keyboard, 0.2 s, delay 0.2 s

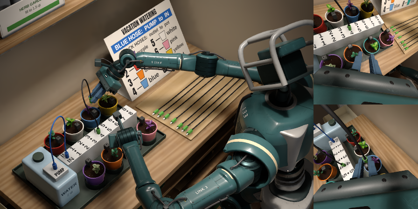R -238 1315 1405, -65 70 -31, -45 -2 89, 14. L -108 1321 1188, -11 76 64, 98 -1 18, 22. Base. Camera 1488, 0 69 72, 100 -1 0

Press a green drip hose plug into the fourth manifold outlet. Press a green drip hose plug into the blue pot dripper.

R> d6 f14 s3 x14
